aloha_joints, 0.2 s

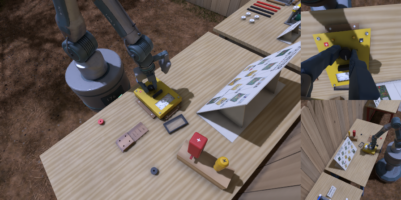R joints -24 14 136 9 27 36, 366 168 60, 3 9 -100, 34 93 9, 30. Torso joints 100. Base. Camera 791 -85 697, -49 25 -84, 62 78 -13
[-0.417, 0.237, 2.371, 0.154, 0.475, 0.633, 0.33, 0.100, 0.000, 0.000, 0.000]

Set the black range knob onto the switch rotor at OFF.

[-0.419, 0.252, 2.375, 0.158, 0.457, 0.629, 0.24, 0.100, 0.000, 0.000, 0.000]
